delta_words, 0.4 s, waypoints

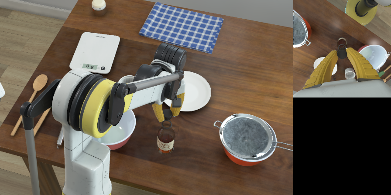R 56 1063 750, 0 100 0, -91 0 -42, 28. Camera 2026, -1 79 61, 100 1 0

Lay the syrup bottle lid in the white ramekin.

R left 46 up 19 away 94 tipaway 18 cw 17 tipright 3 close 9
